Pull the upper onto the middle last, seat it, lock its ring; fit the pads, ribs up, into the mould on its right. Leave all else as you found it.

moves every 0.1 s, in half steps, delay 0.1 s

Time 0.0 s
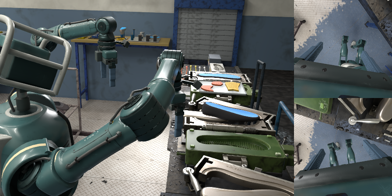C521 R518610468500600500538500407110e498569396 L462596538500600500538500407110e395561565

hold
R500496500 L500496500
R500484500e500484500 L500484500e500484500
R500470500e500468500 L500470500e500468500
R500456500e500458500 L500458500e500458500
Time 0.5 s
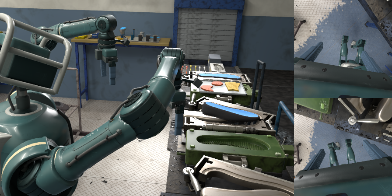C521 R518606468500600500538500407110e498565397 L462592538500600500538500407110e395557565

R500448500e499456502 L500448500e501454496
R500448500e499456502 L500448500e501454496
R500458500e500458500 L500458500e500458500
R500460500e500458500 L500460500e500458500
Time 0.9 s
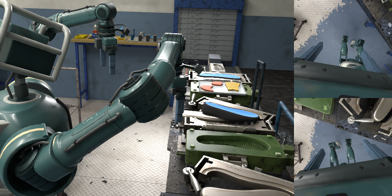C521 R518595468500600500538500407110e498556397 L462582537500600500538500407110e395547564

R500460500e500458500 L500460500e500460500
R500460500e500460500 L500460500e500460500
R500460500e500460500 L500460500e500460500
R500460500e500460500 L500460500e500460500
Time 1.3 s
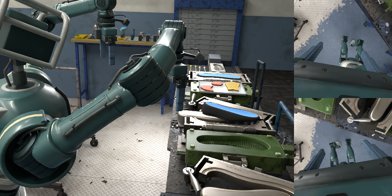C521 R518586468500600500538500407110e498547397 L462573538500600500538500407110e395538564

R500466500e501462498 L500466500e499462502
R500478500e503466497 L500478500e498468506
hold
hold
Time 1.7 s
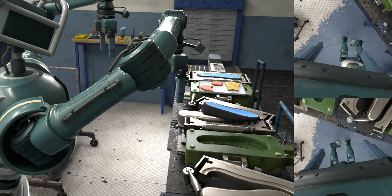C521 R518581468500600500538500407110e498540396 L462568537500600501538500407110e395532565

R500500500 L500500500
hold
hold
hold
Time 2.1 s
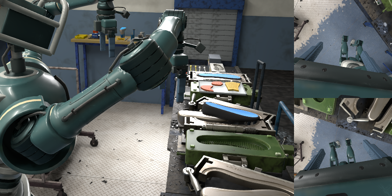C521 R518581468500600500538500407110e498540396 L462568537500600500538500407110e395532565

B501502499
B502504498
B504507496
B506509494
B507512492
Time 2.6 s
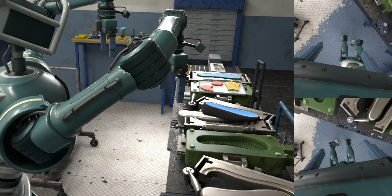C521 R518581469500600500537500407110e498540398 L463568539500600501537500407110e397532568

B508515491
B509517490
B511520488
B513522486
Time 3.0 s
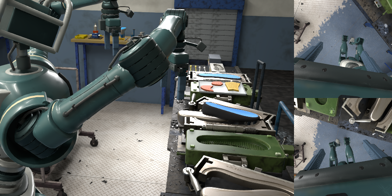C521 R519581474500600500534500406110e497540404 L466568545500600500534500406110e401532576

B514524485
B515526484
B516528483
B517529482
